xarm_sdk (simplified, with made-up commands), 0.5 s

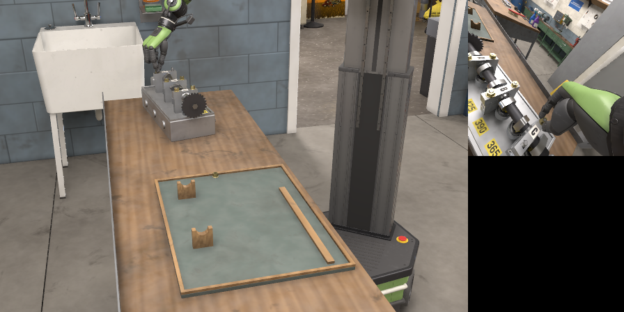R 371 -664 1019, 1 0 -100, 93 -37 1, 0, tips 8 38 124, 23 54 126, 7 45 70, -10 42 62. Base. Camera 1962 348 1562, -82 -37 -43, -41 91 -1
arm.set_servo_cartesian([371.3, -663.7, 1018.5, 179.6, -0.4, 68.1])
arm.set_gripper_position(0)
arm.move_thumb(7.5, 37.6, 124.3)
arm.move_index(23.2, 54.4, 126.0)
arm.move_middle(6.7, 45.0, 69.5)
arm.move_ring(-9.8, 42.1, 61.6)
base.move(0.0, 0.0, 0.0)

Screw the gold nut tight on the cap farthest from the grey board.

arm.set_servo_cartesian([371.6, -664.0, 1018.2, 179.6, -0.4, 68.1])
arm.move_thumb(18.3, 43.8, 121.4)
arm.move_index(17.7, 49.7, 122.6)
arm.move_middle(6.7, 44.9, 68.6)
arm.move_ring(-9.8, 42.1, 61.7)
base.move(0.1, 0.0, 0.0)
